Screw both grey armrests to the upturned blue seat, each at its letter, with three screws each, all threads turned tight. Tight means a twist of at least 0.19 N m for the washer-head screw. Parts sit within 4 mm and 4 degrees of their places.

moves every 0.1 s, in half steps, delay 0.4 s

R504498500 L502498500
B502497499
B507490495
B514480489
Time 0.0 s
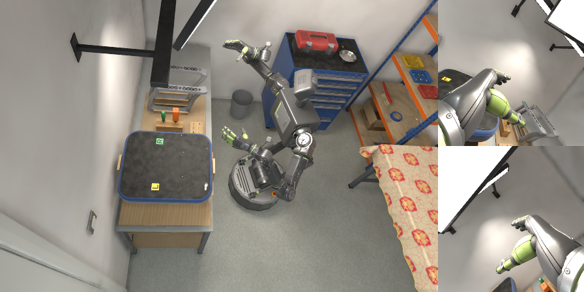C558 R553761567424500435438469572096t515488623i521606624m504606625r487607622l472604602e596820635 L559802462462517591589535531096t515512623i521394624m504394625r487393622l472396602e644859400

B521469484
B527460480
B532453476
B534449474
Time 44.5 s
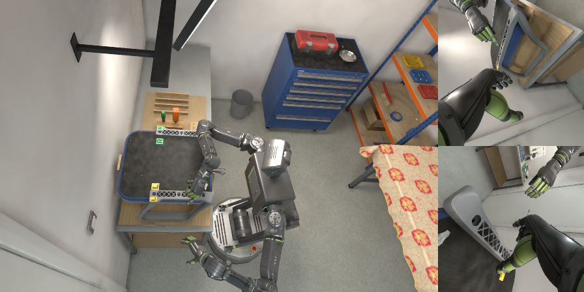C558 R506849390439579501501502400071t515488623i516606624m506543575r490540567l479538562e524834483 L509848313443581491514499401073t515497625i521409626m504409625r487409622l473408608e598843275

R507500605491524491500t501510486i501488484
R507500607491524489500t501512491i501489486
R507500607493524489500t501510497i502490491
R507500607493524489500t500505499i501491497
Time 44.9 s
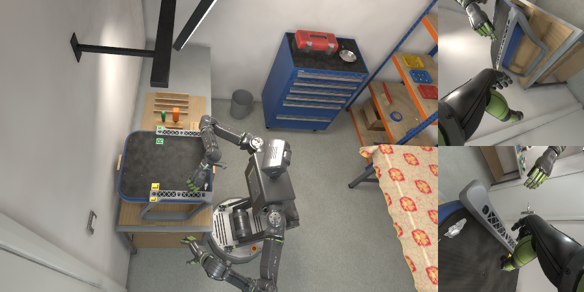C558 R507849404443582504490498401043t515508618i515589624m506544574r490540566l479539560e527835493 L509848313443581491514499401073t515497625i521409626m504409625r487409622l473408608e598843275

R507500607493524489500t500502499i500497499
R506500609493524491500i500496500
R507500607491524491500i500498500
R509502607491524489500t500501500
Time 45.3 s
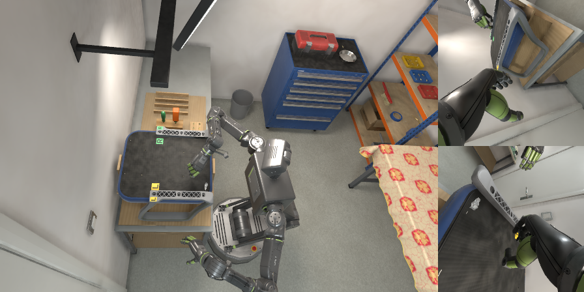C558 R508850427450586509472493404022t517522607i516575608m506544574r490540566l479539560e540837513 L509848313443581491514499401073t515497625i521409626m504409625r487409622l473408608e598843275

R506502609493524489500i500498499
R507500607493524489500i500500499
R507500607493524491500e610480528
R506500609493524491500e603484519
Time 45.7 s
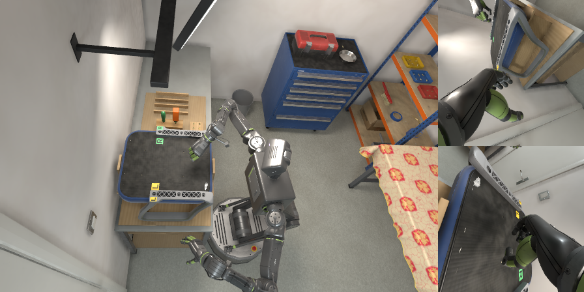C558 R510850450458590511455490411019t516523606i517570608m506544574r490540566l479539560e561837530 L509848313443581491514499401073t515497625i521409626m504409625r487409622l473408608e598843275

R506502609493524489500
R507500607491524489500
R507502607493526489500
R507502607493526491500
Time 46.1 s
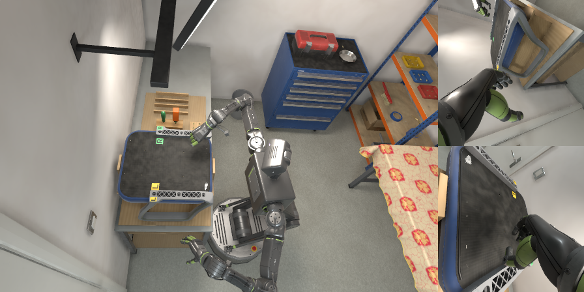C558 R512851472467594512439489422018t516524606i517570607m506544574r490540566l479539560e586832538 L509848313443581491514499401073t515497625i521409626m504409625r487409622l473408608e597844275

R507502607493524491500
R507502607493524489500
R507502607493524489500e520502498
R507502607493524489500
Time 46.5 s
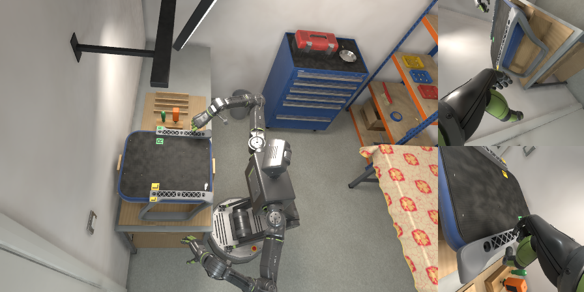C558 R513851496476596512425489435018t516524606i517570607m506544574r490540566l479539560e604829539 L509848313443581491514499401073t515497625i521409626m504409625r487409622l473408608e597844275

R507502607493524491500
R507506607493524489500
R507510605493524489500
R505520601493524491500
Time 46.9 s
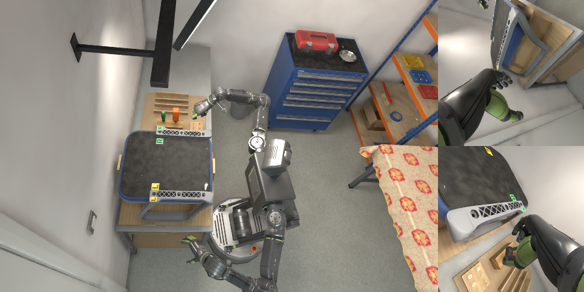C558 R515852519485598509414491450018t516524606i517570607m506544574r490540566l479539560e612828538 L509848313443581491514499401073t515497625i521409626m504409625r487409622l473408608e597843275

R506536595495524492500
R504554587495522492500
R504572569497520494500
R504588551498516496500
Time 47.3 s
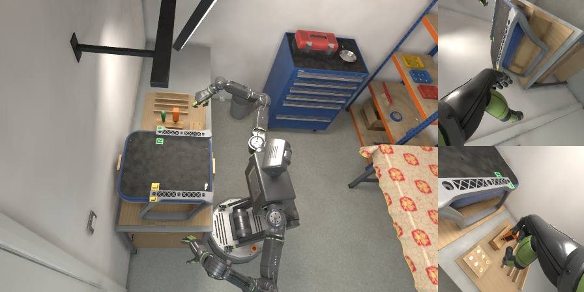C558 R517854541493600504406495467018t516524606i517570607m506544574r490540566l479539560e612828538 L509848313443581491514499401073t515497625i521409626m504409625r487409622l473408608e598843275

R503596530500512498500
R503600516500508498500
R501602506500506500500
R500604500500504500500
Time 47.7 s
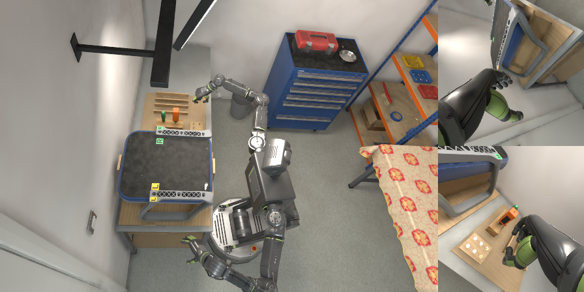C558 R518867559499600500402499482018t516524606i517570607m506544574r490540566l479539560e610828539 L509848313443581491514499401073t515497625i521409626m504409625r487409622l473408608e598843275

R500604496502504500500
R500600498502504500500e482518502
R500596498500504500500e480524502
R500584498
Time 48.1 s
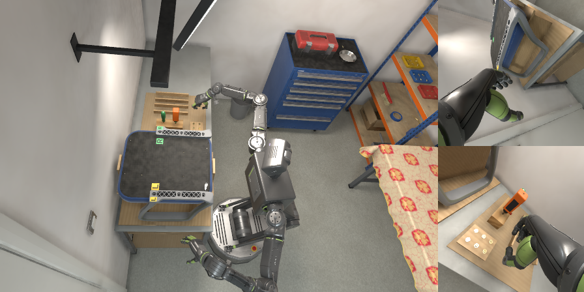C558 R518890562500600499401500488018t516524606i517570607m506544574r490540566l479539560e609829539 L509848313443581491514499401073t515497625i521409626m504409625r487409622l473408608e598843275

R500564498
R500542498
R500518498
R502504498
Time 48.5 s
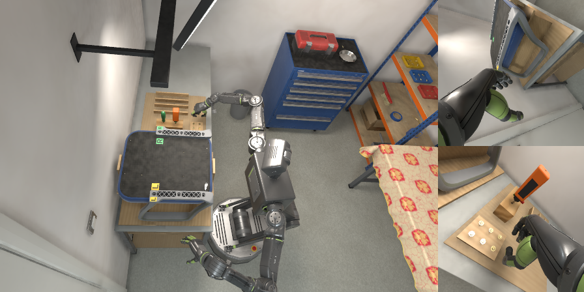C558 R518912562501600499400501491018t516524606i517570607m506544574r490540566l479539560e605833539 L509848313443581491514498401073t515497625i521409626m504409625r487409622l473408608e597844275

hold
hold
hold
hold
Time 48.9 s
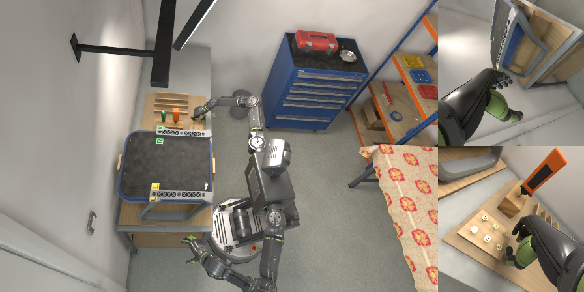C558 R518920562501600499400500491018t516524606i517570607m506544574r490540566l479539560e601836540 L509848313443581491514499401073t515497625i521409626m504409625r487409622l473408608e597844275

R500496498
R499496494
hold
hold
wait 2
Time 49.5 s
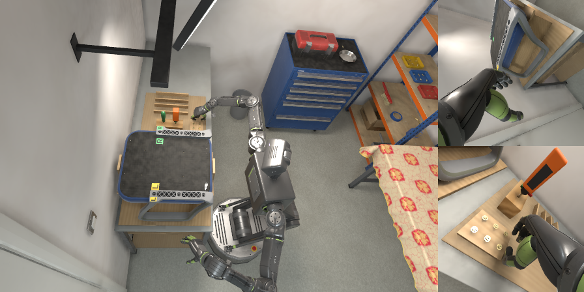C558 R518920562500600500400500491018t516524606i517570607m506544574r490540566l479539560e601836540 L509848313443581491514499401073t515497625i521409626m504409625r487409622l473408608e597844275

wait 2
R513516507
R523534512
R519542512
R510540505
R504532502
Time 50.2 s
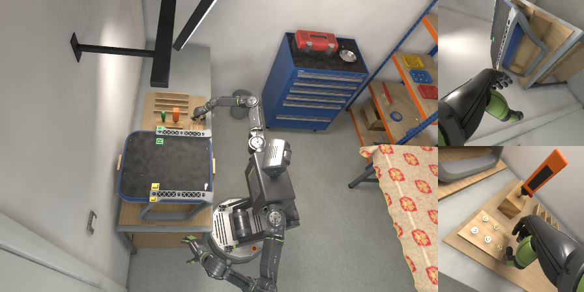C558 R518920562500600499400500491018t516524606i517570607m506544574r490540566l479539560e601836540 L509848313443581491514499401073t515497625i521409626m504409625r487409622l473408608e597844275

R502524500502500500500
R502516500
R502512500
R500506498
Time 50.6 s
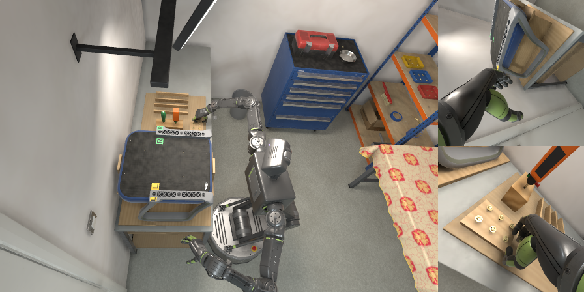C558 R522929564500600499400500491018t516524606i517570607m506544574r490540566l479539560e598838540 L509848314443581491514499401073t515497625i521409626m504409625r487409622l473408608e597844275

Ri500500501
R500502498500500500500t501500501
Ri500500502
hold
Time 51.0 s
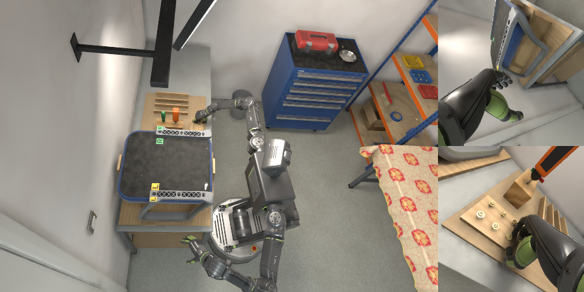C558 R522933564500600500400500491018t516524606i517569606m506544574r490540566l479539560e596839539 L509848313443581491514499401073t515497625i521409626m504409625r487409622l473408608e597844275

R502502498
Rt501501500
Ri499501502
hold
